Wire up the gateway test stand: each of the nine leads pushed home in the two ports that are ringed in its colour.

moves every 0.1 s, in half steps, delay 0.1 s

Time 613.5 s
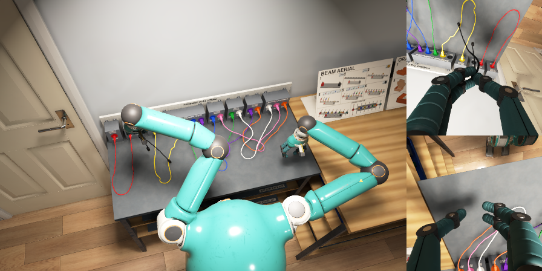C559 R607812416499600501401499489027t500478645i512522647m488522647e664760368 L441760411491594533408505460000t500506646i512495647m488496647e514732376

hold
hold
hold
hold
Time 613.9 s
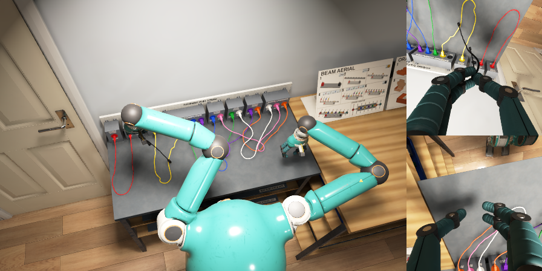C559 R607812416499600501401499489027t500478645i512522647m488522647e664760368 L441760411491594533408505460000t500506646i512495647m488496647e514732376

hold
hold
hold
hold
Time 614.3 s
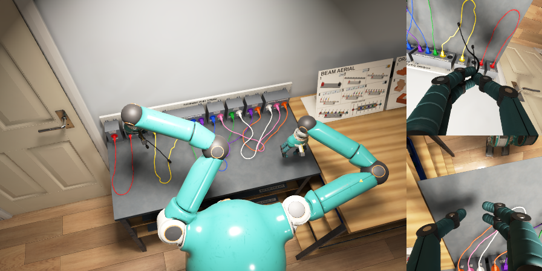C559 R607812416499600501401499489027t500478645i512522647m488522647e664760368 L441760411491594533408505460000t500506646i512495647m488496647e514732376

hold
hold
hold
hold
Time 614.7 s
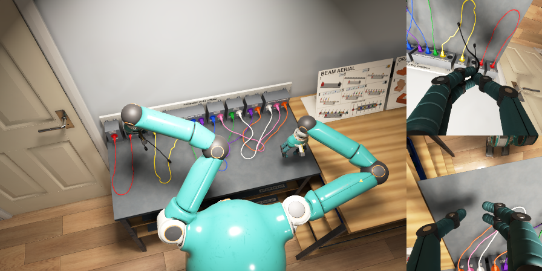C559 R607812416499600501401499489027t500478645i512522647m488522647e664760368 L441760411491594533408505460000t500506646i512495647m488496647e514732376

hold
hold
hold
hold
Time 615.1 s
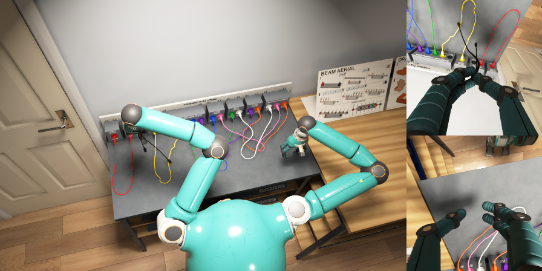C559 R607812416499600501401499489027t500478645i512522647m488522647e664760368 L441760411491594533408505460000t500506646i512495647m488496647e514732376

hold
hold
hold
hold
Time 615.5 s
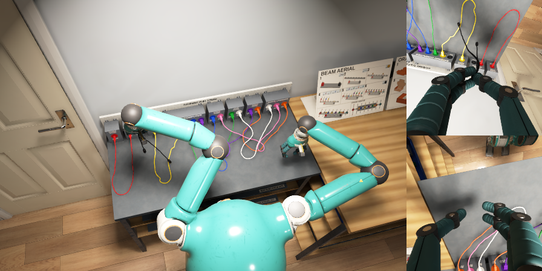C559 R607812416499600501401499489027t500478645i512522647m488522647e664760368 L441760411491594533408505460000t500506646i512495647m488496647e514732376

hold
hold
hold
hold
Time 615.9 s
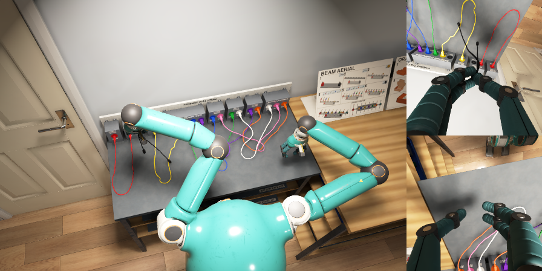C559 R607812416499600501401499489027t500478645i512522647m488522647e664760368 L441760411491594533408505460000t500506646i512495647m488496647e514732376

hold
hold
hold
hold
hold
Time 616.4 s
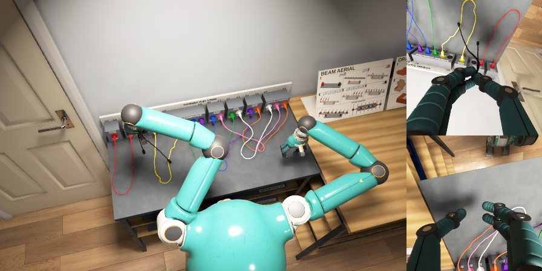C559 R607812416499600501401499489027t500478645i512522647m488522647e664760368 L441760411491594533408505460000t500506646i512495647m488496647e514732376

hold
L500494502
L499488504
L499478506504500501500
L498470510506500501500
